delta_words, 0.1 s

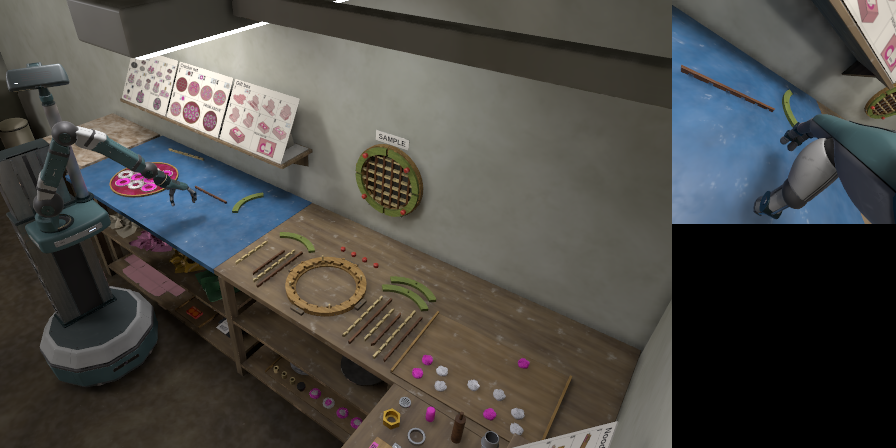R -751 1293 1965, 0 100 0, 93 0 38, 80, tips 15 -1 124, 24 94 125, 6 95 125. Base. Camera 1393, -1 59 81, 100 1 0

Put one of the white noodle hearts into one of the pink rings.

R right 0 open 1t500500500i500500500m500501500 B519500501
